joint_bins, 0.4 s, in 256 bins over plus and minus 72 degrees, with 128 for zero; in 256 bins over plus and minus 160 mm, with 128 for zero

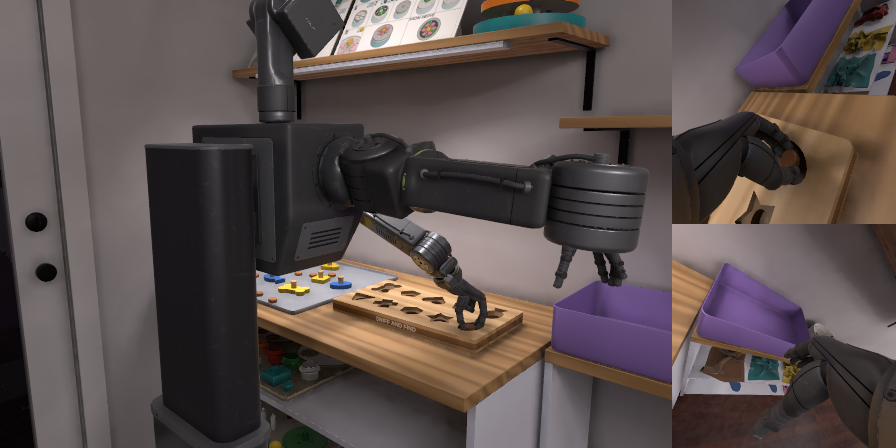R joints 113 97 -116 135 50 -78 74, 402 -400 218, 0 1 -100, 85 -52 0, 81, tips 13 -10 103, 18 89 104, 3 90 105, -11 90 102, -24 88 86. L joints 77 2 -112 83 39 -52 78, 496 -131 38, 0 0 -100, -88 48 0, 19, tips 13 -23 104, 20 -54 105, 5 -55 105, -9 -36 47, -18 -35 43. Torso joints 816. Base. Camera -526 -718 480, 70 69 -18, 70 -71 -1

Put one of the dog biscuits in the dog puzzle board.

128 128 128 128 128 128 128 255 128 128 128 128 128 128 128 128 128 128 128 128 128 128 128 128 128 128 128 128 128 128 14 128 128 128 128 128 128 128 128 128 128 128 128 128 128 128 128 128 128 128
